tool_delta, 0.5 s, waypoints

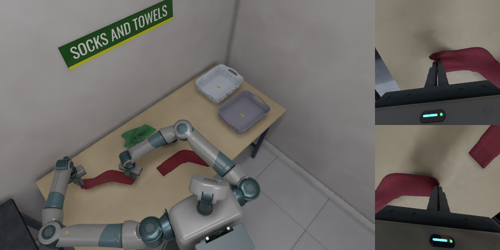R -312 1426 605, -2 100 1, 94 2 -33, 2. L -624 1425 559, 1 100 1, 81 -1 59, 4. Base. Camera 1487, 1 82 58, 100 -1 0

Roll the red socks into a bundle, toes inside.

R500500488499500500498 L501499489501500500502 B500500500
